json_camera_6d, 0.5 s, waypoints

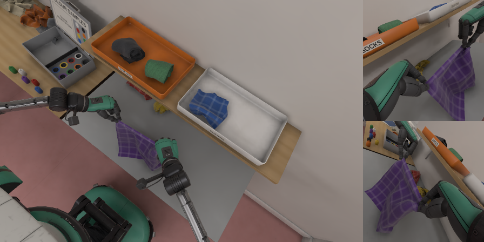R -82 113 762, -16 16 97, -23 -97 12, 0, tips 15 39 125, 17 53 126, 7 45 63, -10 43 56, -22 41 51. L -262 -8 796, 24 55 80, -85 52 -10, 0, tips 16 -40 125, 17 -52 126, 7 -45 62, -10 -43 56, -22 -42 51. Base. Camera 978, 11 -39 -91
{"right": {"position": [-0.082, 0.113, 0.762], "rotation": [-0.961, 0.200, -0.192, -0.226, -0.966, 0.124], "gripper": 0.000, "thumb": [0.015, 0.039, 0.125], "index": [0.017, 0.053, 0.126], "middle": [0.007, 0.045, 0.063], "ring": [-0.010, 0.043, 0.056], "little": [-0.022, 0.041, 0.051]}, "left": {"position": [-0.262, -0.008, 0.796], "rotation": [0.472, 0.658, -0.586, -0.849, 0.519, -0.102], "gripper": 0.000, "thumb": [0.016, -0.040, 0.125], "index": [0.017, -0.052, 0.126], "middle": [0.007, -0.045, 0.062], "ring": [-0.010, -0.043, 0.056], "little": [-0.022, -0.042, 0.051]}, "base": [0.000, 0.000, 0.000]}

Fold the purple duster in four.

{"right": {"position": [-0.066, 0.088, 0.760], "rotation": [-0.973, 0.147, -0.177, -0.144, -0.989, -0.030], "gripper": 0.000, "thumb": [0.019, 0.070, 0.110], "index": [0.022, 0.022, 0.109], "middle": [0.007, 0.045, 0.063], "ring": [-0.010, 0.043, 0.056], "little": [-0.021, 0.041, 0.051]}, "left": {"position": [-0.246, -0.034, 0.795], "rotation": [0.432, 0.700, -0.569, -0.826, 0.560, 0.061], "gripper": 0.000, "thumb": [0.019, -0.071, 0.110], "index": [0.023, -0.022, 0.109], "middle": [0.007, -0.045, 0.062], "ring": [-0.011, -0.043, 0.056], "little": [-0.022, -0.042, 0.051]}, "base": [0.000, 0.000, 0.000]}
